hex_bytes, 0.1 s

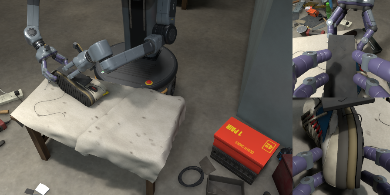R -479 906 1145, 57 63 -53, -68 0 -73, 61, tips 22 -39 176, 22 42 176, -22 41 176, -22 -34 176. L -379 807 1065, -67 65 36, 51 5 86, 31, tips 22 26 176, 22 -25 176, -22 -30 177, -22 31 177. Camera 1372, -1 69 73, 100 1 0

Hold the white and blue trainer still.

800800800800800800B0F800800800800800800800800800800800800800800800800800800CAB800800800800800800800800800800800800
